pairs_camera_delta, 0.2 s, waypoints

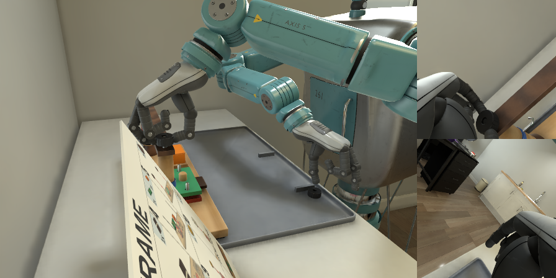R 269 90 647, 17 97 18, 63 3 -78, 49, tips 15 3 124, 15 90 126, 6 44 74. L -72 11 499, 1 93 36, 96 -11 26, 13, tips 16 -27 107, 17 -65 108, 7 -45 63. Base. Camera 384, -1 -93 -37

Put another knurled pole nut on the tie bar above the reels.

R: position x=-1 y=+12 z=+3 grip=+1 thumb thumb_x=+1 thumb_y=+0 thumb_z=+0 index index_x=+0 index_y=+0 index_z=+0 middle middle_x=+0 middle_y=+0 middle_z=-1 | L: position x=+0 y=+1 z=+0 grip=-13 thumb thumb_x=+0 thumb_y=-6 thumb_z=-3 index index_x=+1 index_y=+8 index_z=-4 middle middle_x=+0 middle_y=+0 middle_z=+0 | base forward=+0 left=+0 turn_left=+0.0
